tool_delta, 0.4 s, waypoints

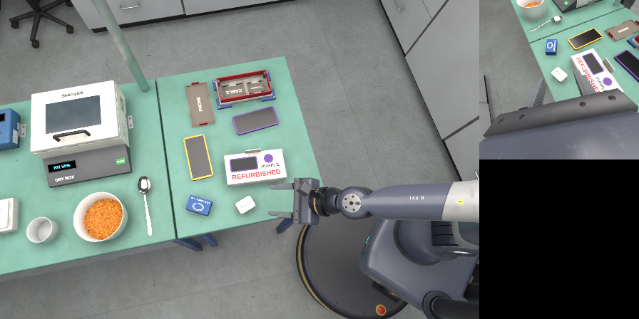R 87 824 174, -75 64 16, 5 -19 98, 58. Base. Camera 977, -1 94 33, 100 1 0

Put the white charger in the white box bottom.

R486495590551494475500 B500500500
